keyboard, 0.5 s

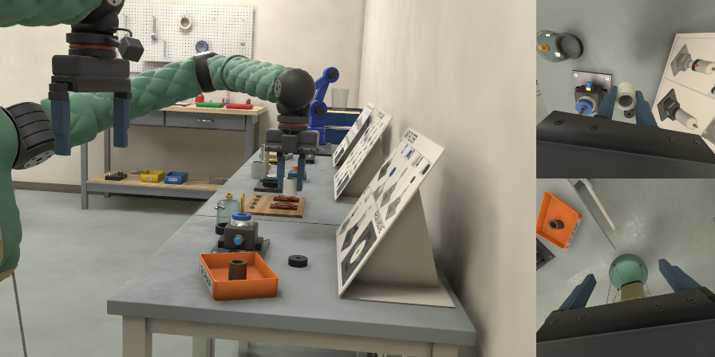R -246 105 825, 0 100 0, -41 0 -91, 110. L 59 232 1242, 1 100 0, 98 -1 -21, 30. Camera 1166, 1 17 98, 100 -5 0

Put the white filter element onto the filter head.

L> a76 r33 s51 e5 x30
